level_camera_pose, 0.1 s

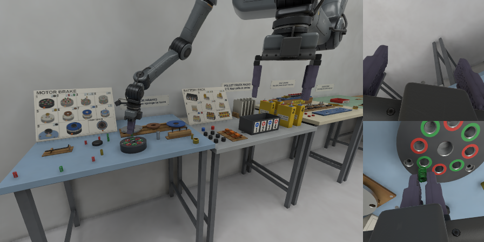R -266 322 829, -20 98 2, -7 1 -100, 11. L 229 60 399, 0 100 0, -93 0 37, 94. Base. Camera 1238, 0 31 95, 100 0 0
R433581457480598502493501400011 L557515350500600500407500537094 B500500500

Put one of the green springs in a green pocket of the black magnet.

R434582457480598502491501400007
